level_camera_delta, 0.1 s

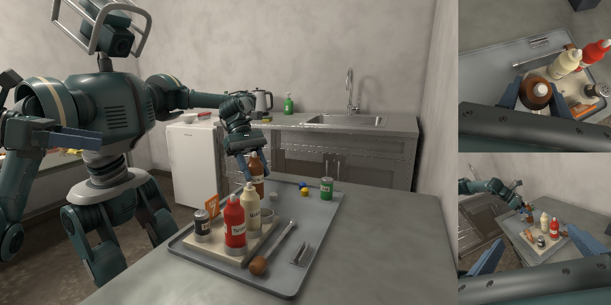R -261 100 488, 88 29 38, 42 -7 -91, 110. L 60 252 664, 28 77 -58, -91 0 -43, 44. Base. Camera 390, -2 27 96, 100 6 0

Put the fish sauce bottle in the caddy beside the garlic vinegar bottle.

R500500500 L507496483500482500498 B500500500
